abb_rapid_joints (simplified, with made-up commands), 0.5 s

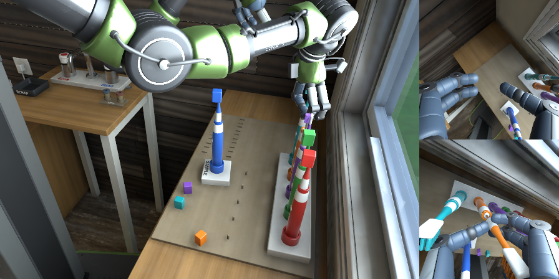R joints -29 44 54 24 -91 103, 642 95 219, 11 -24 -97, 27 -93 26, 0, tips 0 -8 128, 12 11 131, -12 5 129. L joints 10 9 131 21 -105 116, 527 304 348, 27 35 -90, 57 -81 -15, 33, tips 0 25 129, 12 -25 130, -12 -25 131. Torso joints 763. Base. Camera 446 -545 623, -4 80 -60, 100 5 1
T_ROB_R: MoveAbsJ [-28.6,43.9,54.5,24.1,-90.9,103.1], v10, fine, tool0;
T_ROB_R: g_MoveTo 0.0;
T_ROB_R: Set_thumb [0.0,-7.8,128.0];
T_ROB_R: Set_index [11.5,11.4,131.0];
T_ROB_R: Set_middle [-11.5,5.0,129.2];
T_ROB_L: MoveAbsJ [10.0,9.5,130.6,21.0,-105.1,116.1], v10, fine, tool0;
T_ROB_L: g_MoveTo 32.9;
T_ROB_L: Set_thumb [0.0,25.3,129.1];
T_ROB_L: Set_index [11.5,-24.8,130.4];
T_ROB_L: Set_middle [-11.5,-24.6,130.7];
Set_torso [763.5];
Set_base [0.0,0.0,0.0];

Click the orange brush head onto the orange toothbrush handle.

T_ROB_R: MoveAbsJ [-29.0,42.8,54.0,22.4,-86.9,106.3], v30, fine, tool0;
T_ROB_R: Set_thumb [0.0,-0.3,123.8];
T_ROB_R: Set_index [11.5,-2.6,121.0];
T_ROB_R: Set_middle [-11.5,4.0,129.2];
T_ROB_L: g_MoveTo 33.2;
T_ROB_L: Set_thumb [0.0,24.9,128.6];
T_ROB_L: Set_index [11.5,-25.3,130.6];
T_ROB_L: Set_middle [-11.5,-24.9,130.9];
Set_base [0.1,0.0,0.0];
